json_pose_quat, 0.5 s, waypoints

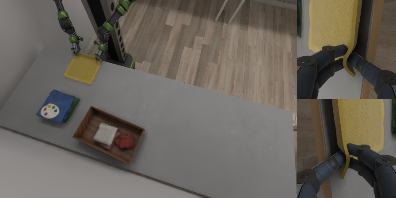R 294 -100 808, 76 26 -60, 62 0 78, 0, tips 0 -8 147, 12 6 148, -12 6 147. L 295 107 808, 76 -26 -60, -62 0 -78, 0, tips 0 9 146, 12 -7 147, -12 -7 147. Base. Camera 887 732 1835, -33 -9 -94, -28 96 1
{"right": {"position": [0.294, -0.100, 0.808], "rotation": [0.222, 0.591, 0.671, 0.388], "gripper": 0.000, "thumb": [0.000, -0.008, 0.147], "index": [0.012, 0.006, 0.148], "middle": [-0.012, 0.006, 0.147]}, "left": {"position": [0.295, 0.107, 0.808], "rotation": [0.222, -0.590, 0.672, -0.389], "gripper": 0.000, "thumb": [0.000, 0.009, 0.146], "index": [0.012, -0.007, 0.147], "middle": [-0.012, -0.007, 0.147]}, "base": [0.000, 0.000, 0.000]}

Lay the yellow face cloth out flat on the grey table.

{"right": {"position": [0.287, -0.100, 0.804], "rotation": [0.224, 0.589, 0.670, 0.391], "thumb": [0.000, 0.012, 0.136], "index": [0.012, -0.009, 0.140], "middle": [-0.012, -0.008, 0.141]}, "left": {"position": [0.289, 0.107, 0.804], "rotation": [0.225, -0.588, 0.670, -0.393], "thumb": [0.000, -0.010, 0.137], "index": [0.012, 0.009, 0.140], "middle": [-0.012, 0.007, 0.141]}}
